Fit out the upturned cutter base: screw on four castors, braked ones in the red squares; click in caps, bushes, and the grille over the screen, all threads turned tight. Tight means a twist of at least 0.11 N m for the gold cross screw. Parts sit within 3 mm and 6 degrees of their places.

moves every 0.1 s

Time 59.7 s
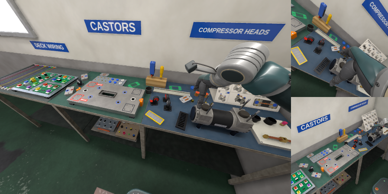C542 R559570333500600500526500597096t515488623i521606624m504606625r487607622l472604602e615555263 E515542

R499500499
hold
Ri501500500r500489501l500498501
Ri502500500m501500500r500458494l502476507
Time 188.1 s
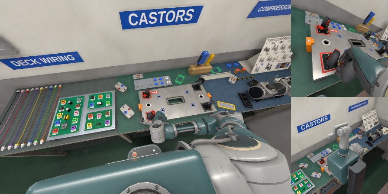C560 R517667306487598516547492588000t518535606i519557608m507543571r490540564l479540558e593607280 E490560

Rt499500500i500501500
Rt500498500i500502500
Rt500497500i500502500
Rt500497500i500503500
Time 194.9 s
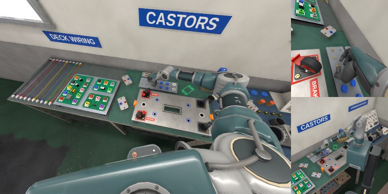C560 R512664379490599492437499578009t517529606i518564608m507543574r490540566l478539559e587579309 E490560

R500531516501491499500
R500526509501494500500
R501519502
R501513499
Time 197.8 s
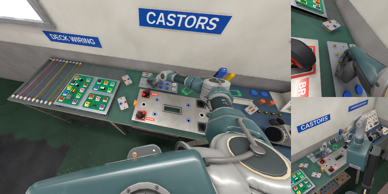C560 R512675383491599492431499573002t517534605i519558607m507543574r490540565l479539559e577588310 E490560

Rt500500501i500499500
Ri500499501l500500499
Rm500500499r500500499
hold
Ri500499500
R501500498
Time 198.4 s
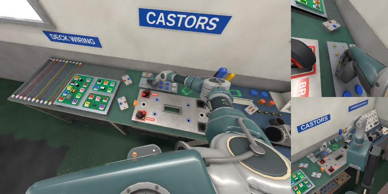C560 R512675383491599492431499573001t517534606i519557608m507543572r490540564l479539558e577588310 E490560

R501499498
R501497499
R501495499
R501493499t500501499e497496504
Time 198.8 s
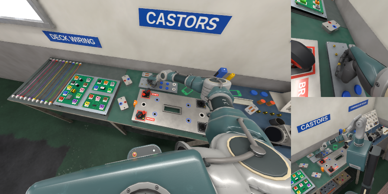C560 R512674383491599492431499573002t517534607i519557608m507543571r490540564l479539558e578588310 E490560

R501491498i500499500
R501489498
R500490498
R500494498i500498499
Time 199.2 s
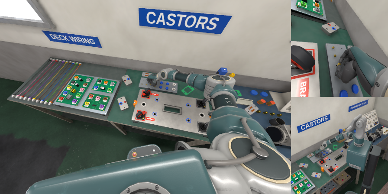C560 R512670383491599492431499573001t517534606i518557608m507543571r490540564l479539558e579584311 E490560

hold
hold
hold
R502496497500499500500
R505491494500498500500
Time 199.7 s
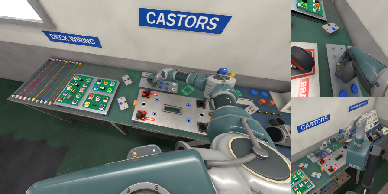C560 R512670382491599492431499572001t517534606i518557608m507543571r490540564l479539558e580584311 E490560

R510485489500494501500
R516481482500491501500
R523477475500487501500
R528475469500483501500
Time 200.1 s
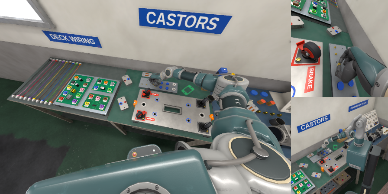C560 R518662376491599491423499564001t517534606i518557608m507543571r490540564l479539558e589581307 E490560

R532477464499481501500
R535481462499480501500e526490481
R536486461499480501500
R537489460499480501500
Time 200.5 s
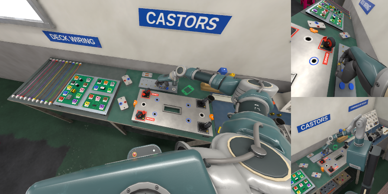C560 R531654362493599489409498540001t517534606i518557608m507543571r490540564l479539558e602576297 E490560

R538493458498480500500
R538493459498480500500
R538494459498480501500
R538495459498480501500
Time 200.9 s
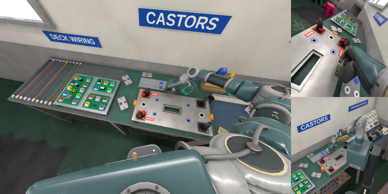C560 R546651346496599486401498513001t517534606i518557608m507543571r490540564l479539558e612572287 E490560

R538495459499480501500
R537495459499480500500
R537494458498480500500
R537494459498480500500
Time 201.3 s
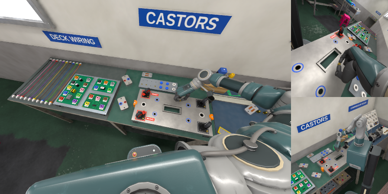C560 R562649329500599485401497485001t517534606i518557608m507543571r490540564l479539558e618566277 E490560

R538496459498480500500
R538496459499480500500
R538497458498480500500
R537498459498481500500
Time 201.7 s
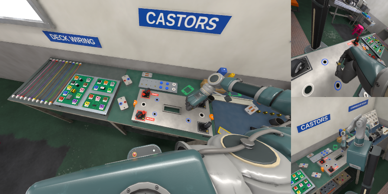C560 R577647313504599484409497458001t517534606i518557608m507543571r490540564l479539558e622559269 E490560

R535502461498482499500
R532506465499483499500
R525513472499486500500
R518520480499490500500
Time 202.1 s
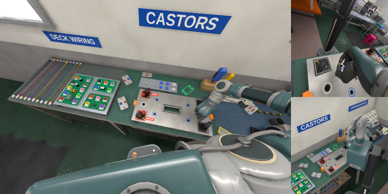C560 R590649300508598484422496438001t517534606i518557608m507543571r490540564l479539558e624554264 E490560

R510527489
R504530495500498500500
R501527498
R500521499
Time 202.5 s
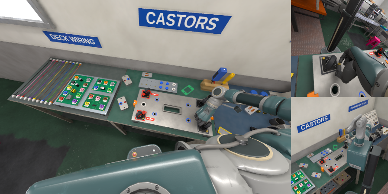C560 R593659297509598484425496435001t517534606i518557608m507543571r490540564l479539558e623559266 E490560

R500514499
R499508499e497505508
hold
hold
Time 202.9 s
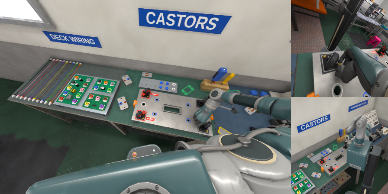C560 R593664297509598484425496434001t517534606i518557608m507543571r490540564l479539558e622561268 E490560

hold
hold
R501502499
R501503499
R500505499
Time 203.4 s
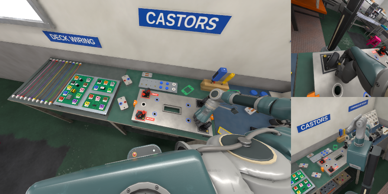C560 R593665297509598484424496435001t517534606i518557608m507543571r490540564l479539558e622561269 E490560

R500506499
R500505498
hold
hold
hold
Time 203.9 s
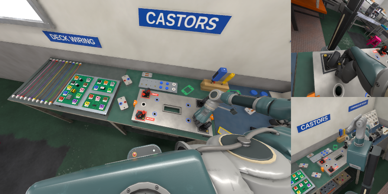C560 R593666297509598484424496435001t517534606i518557608m507543571r490540564l479539558e622562269 E490560

hold
R500501500
R500502500
R500502499
hold
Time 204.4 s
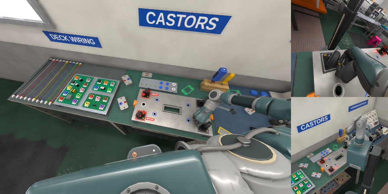C560 R593667297509598484424496435001t517534606i518557608m507543571r490540564l479539558e622562269 E490560

R500501499
R500501499
hold
hold
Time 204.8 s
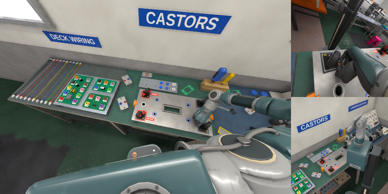C560 R593667297509598484424496435001t517534606i518557608m507543571r490540564l479539558e622562269 E490560

hold
Ri500499500
Ri500499500
Rt500499500i500501500
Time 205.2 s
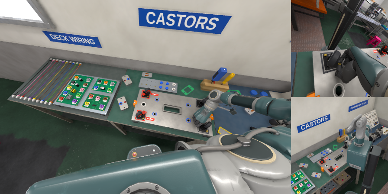C560 R593667297509598484424496435001t517534606i518557608m507543571r490540564l479539558e622562269 E490560

Rt500498500i500502500
Rt500497500i500503499
Rt500497500i500503500
Ri499505500m500500501r500500501l500500501
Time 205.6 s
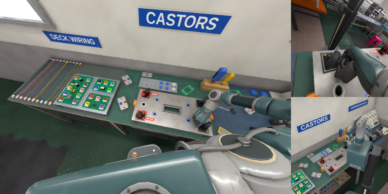C560 R593667297509598484424496435006t517531606i518560608m507543571r490540564l479539558e622562269 E490560

Rm500500502
Rr500500502l500500501
Rl500500501
Rm499500501
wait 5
R500501499
hold
hold
hold
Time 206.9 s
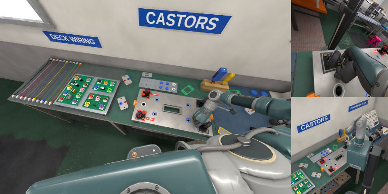C560 R593667297509598484424496435008t517530606i518564608m506543574r490540566l478539559e622562269 E490560

R501497499i500501500
R501493499
R500485499
R499478500
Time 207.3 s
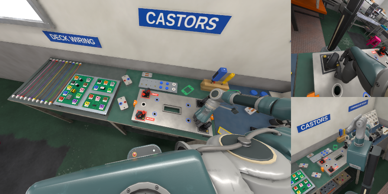C560 R593663297509598484425496434009t517530606i518565608m506543574r490540566l478539559e622561268 E490560

R499470501
R497467503500501500500
R492470509500504500500
R485477517500507500500
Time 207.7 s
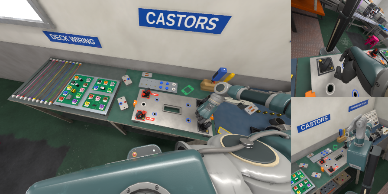C560 R591651299509598484423497436009t517530606i518565608m506543574r490540566l478539559e624555264 E490560

R477486528501511501500
R470494535501514501500
R466499541501516500500
R464503543501517500500
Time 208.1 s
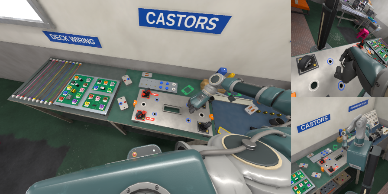C560 R578647315505598483411497454009t517530606i518565608m506543574r490540566l478539559e622559270 E490560

R464505543502517500500
R464506543502517500500e484519530
R464507543502517500500
R463508543502517500500
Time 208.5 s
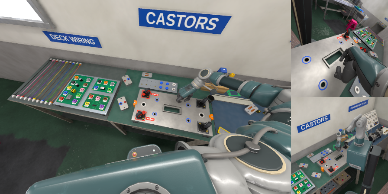C560 R563650333501599484403497476009t517530606i518565608m506543574r490540566l478539559e616567280 E490560

R463509542502518500500
R464510542503518499500
R464510542503517499500
R464510542502517499500e472516530
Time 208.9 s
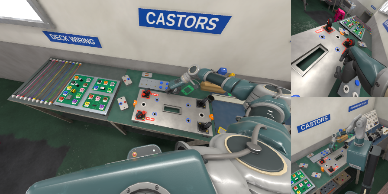C560 R547654350498599486400498501009t517530606i518565608m506543574r490540566l478539559e608574290 E490560

R464511543502517500500e469515531
R465513542502517499500
R466516540502517499500
R467520538502517499500
